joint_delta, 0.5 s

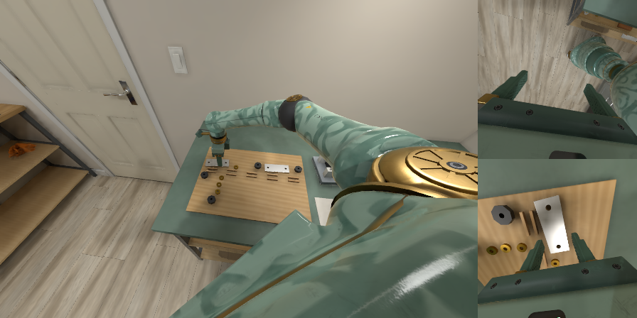R joints 76 34 -99 63 107 -79 3, 546 -279 904, 1 1 -100, 78 -63 0, 54. L joints 106 68 -84 127 148 -125 60, 344 290 1196, 0 0 -100, -70 -72 0, 110. Torso joints 430. Base. Head -37 49. Camera 100 -47 1465, 53 -40 -75, -60 -80 0

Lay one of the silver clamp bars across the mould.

R474482504466485524479500 B500500500 E500500
